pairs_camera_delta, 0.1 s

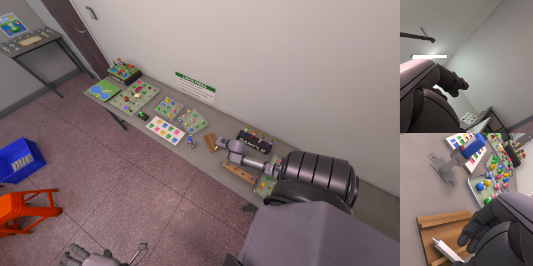R 152 95 980, 14 28 95, -84 -48 26, 18, tips 15 30 124, 22 64 125, 5 63 125, -11 40 66, -27 38 60. L -378 407 457, -77 13 63, 58 56 59, 96, tips 15 12 123, 26 -105 124, 5 -106 125, -16 -106 122, -40 -102 103. Base. Camera 983, 0 -50 -87

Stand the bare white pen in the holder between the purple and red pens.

R: position x=+3 y=-18 z=+18 rotation rx=-8.5 ry=-4.3 rz=+2.5 grip=+1 thumb thumb_x=+0 thumb_y=-1 thumb_z=+0 index index_x=+0 index_y=+1 index_z=+0 middle middle_x=+0 middle_y=+0 middle_z=+0 ring ring_x=+0 ring_y=+0 ring_z=+0 little little_x=+0 little_y=+0 little_z=+0 | L: position x=+0 y=+0 z=+0 rotation rx=+0.0 ry=-0.1 rz=+0.0 | base forward=+0 left=+0 turn_left=+0.0
